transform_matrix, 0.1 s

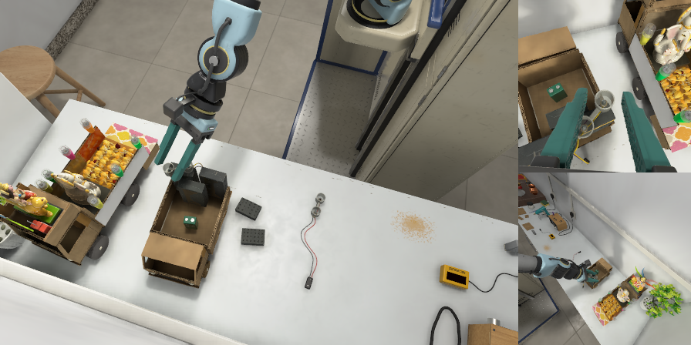R 733 -447 191, 61 -32 -73, -43 -90 4, 40. Camera 965 -191 816, -40 -12 -91, -30 95 1
matrix: 0.668 -0.431 0.607 0.733 -0.289 -0.902 -0.321 -0.447 0.686 0.039 -0.727 0.191; gripper: 0.040

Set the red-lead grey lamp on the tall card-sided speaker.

matrix: 0.667 -0.431 0.608 0.733 -0.289 -0.902 -0.321 -0.447 0.686 0.039 -0.726 0.191; gripper: 0.044
